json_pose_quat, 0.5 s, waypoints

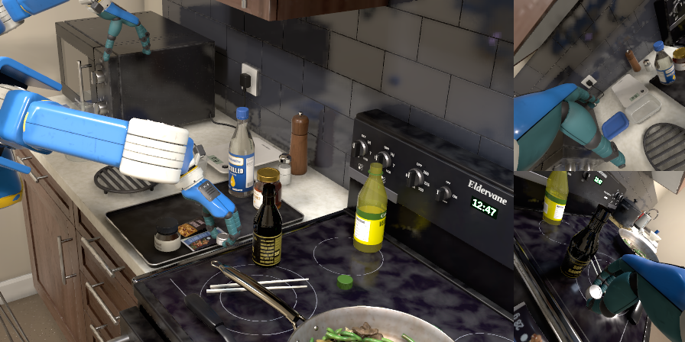R 453 -368 76, 15 4 -99, 25 -97 0, 23, tips 15 27 124, 22 67 125, 4 64 125. L 528 166 334, 0 0 -100, -100 0 0, 96, tips 15 12 123, 21 -106 124, 4 -106 125. Camera -281 -1404 855, 56 70 -44, 79 -61 3
{"right": {"position": [0.453, -0.368, 0.076], "rotation": [0.011, -0.989, -0.127, -0.077], "gripper": 0.023, "thumb": [0.015, 0.027, 0.124], "index": [0.022, 0.067, 0.125], "middle": [0.004, 0.064, 0.125]}, "left": {"position": [0.528, 0.166, 0.334], "rotation": [0.000, -0.707, 0.707, 0.001], "gripper": 0.096, "thumb": [0.015, 0.012, 0.123], "index": [0.021, -0.106, 0.124], "middle": [0.004, -0.106, 0.125]}}

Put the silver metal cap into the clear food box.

{"right": {"position": [0.465, -0.294, 0.093], "rotation": [0.026, -0.950, -0.306, -0.055], "gripper": 0.008, "thumb": [0.016, 0.035, 0.123], "index": [0.021, 0.063, 0.124], "middle": [0.004, 0.061, 0.124]}, "left": {"position": [0.529, 0.167, 0.333]}}
